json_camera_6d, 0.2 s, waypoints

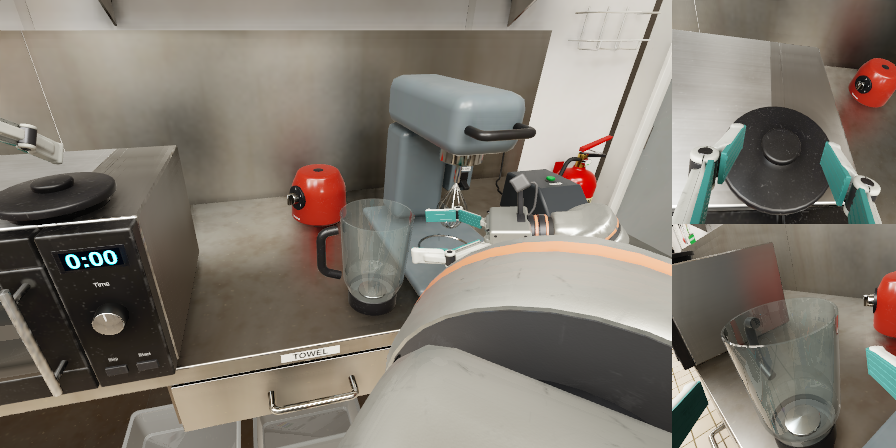R 154 18 668, -92 1 40, 35 -44 83, 144. L -393 -88 440, -3 12 99, 100 -2 4, 76. Camera 1410, 0 -88 -47
{"right": {"position": [0.154, 0.018, 0.668], "rotation": [-0.181, -0.897, -0.403, 0.352, -0.442, 0.825], "gripper": 0.144}, "left": {"position": [-0.393, -0.088, 0.440], "rotation": [-0.026, -0.993, 0.119, 0.999, -0.021, 0.037], "gripper": 0.076}}

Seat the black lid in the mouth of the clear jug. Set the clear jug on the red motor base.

{"right": {"position": [0.125, 0.043, 0.697], "rotation": [-0.176, -0.897, -0.406, 0.354, -0.442, 0.824], "gripper": 0.144}, "left": {"position": [-0.393, -0.080, 0.464], "rotation": [-0.028, -0.992, 0.122, 0.999, -0.023, 0.039], "gripper": 0.073}}
